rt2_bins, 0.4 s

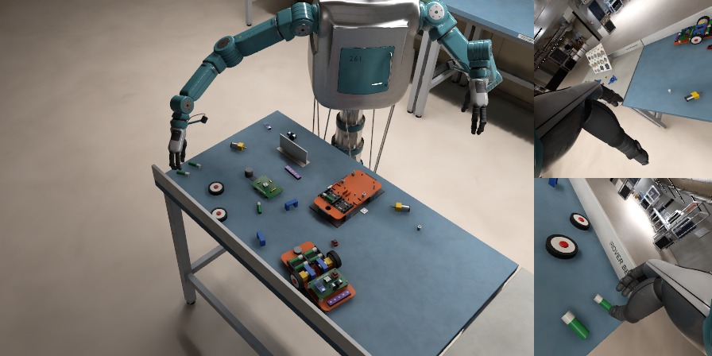R 324 -714 57, 3 -1 -100, 94 -33 4, 30, tips 15 24 125, 24 69 125, 6 69 126. L 467 279 327, 0 0 -100, -100 0 0, 96, tips 15 12 123, 21 -106 124, 4 -106 125. Base. Camera 1809 -462 1389, -72 4 -69, 6 100 0

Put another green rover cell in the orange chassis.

0 128 128 125 128 128 129 176 128 128 128 128 128 128 128 128 128 128 128 128 128 128 128 0 128 128 128 128 128 128 128 128 128 128 128 128
